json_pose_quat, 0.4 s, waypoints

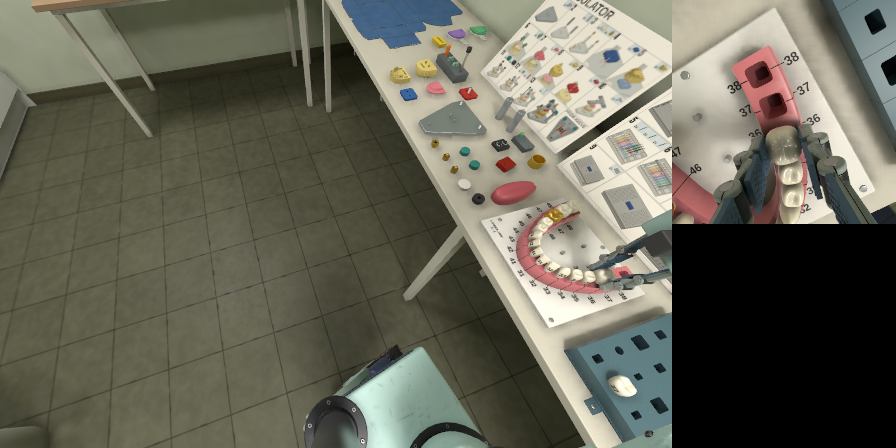R 527 80 77, 0 -1 -100, -48 -88 0, 30. Base. Camera -47 193 614, 24 43 -87, 87 -49 0
{"arm": {"position": [0.527, 0.080, 0.077], "rotation": [0.003, 0.969, -0.247, 0.003], "gripper": 0.030}, "base": [0.000, 0.000, 0.000]}

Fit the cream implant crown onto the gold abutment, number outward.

{"arm": {"position": [0.527, 0.080, 0.075], "rotation": [0.002, 0.967, -0.254, 0.002], "gripper": 0.023}}
